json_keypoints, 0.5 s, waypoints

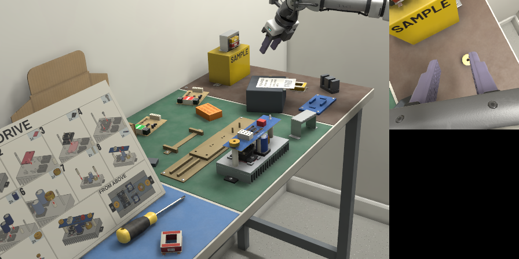R 902 3 129, 55 8 -83, 16 -99 0, 40. Base. Camera -439 995 697, 79 -41 -46, -49 -87 -7
{"arm": {"points": [836.8, -6.8, 229.5, 897.6, 33.1, 129.4, 907.1, -26.2, 129.6]}, "base": [0.0, 0.0, 0.000]}

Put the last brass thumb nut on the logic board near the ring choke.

{"arm": {"points": [848.2, -21.7, 155.0, 911.4, 18.8, 56.7, 921.0, -40.5, 56.8]}, "base": [-0.1, 0.0, 0.000]}
